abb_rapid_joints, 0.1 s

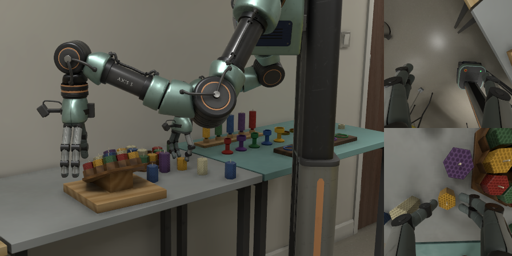R joints -23 29 106 27 -81 55, 296 -365 52, 0 0 -100, 68 -73 0, 39, tips 0 -29 145, 12 28 146, -12 28 146. L joints 21 31 93 32 -113 92, 497 410 249, 0 0 -100, 0 -100 0, 126, tips 0 75 145, 12 -74 147, -12 -74 147. Torso joints 882. Base. Camera 206 1664 608, 3 -98 -22, -100 -3 1
T_ROB_R: MoveAbsJ [-23.2,29.1,106.1,26.7,-80.8,54.9], vmax, fine, tool0;
T_ROB_R: g_MoveTo 39.2;
T_ROB_R: Set_thumb [0.0,-28.6,145.1];
T_ROB_R: Set_index [11.5,27.7,145.9];
T_ROB_R: Set_middle [-11.5,27.8,146.1];
T_ROB_L: MoveAbsJ [20.5,31.1,92.8,31.7,-112.9,91.6], vmax, fine, tool0;
T_ROB_L: g_MoveTo 126.1;
T_ROB_L: Set_thumb [0.0,75.1,145.4];
T_ROB_L: Set_index [11.5,-74.1,146.5];
T_ROB_L: Set_middle [-11.5,-74.1,146.5];
Set_torso [881.7];
Set_base [0.0,0.0,0.0];

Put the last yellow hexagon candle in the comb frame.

T_ROB_R: MoveAbsJ [-22.7,27.7,104.1,25.6,-79.5,53.4], vmax, fine, tool0;
T_ROB_R: g_MoveTo 32.3;
T_ROB_R: Set_thumb [0.0,-25.1,145.4];
T_ROB_R: Set_index [11.5,23.7,146.9];
T_ROB_R: Set_middle [-11.5,24.2,146.4];
Set_base [0.2,-0.1,0.0];
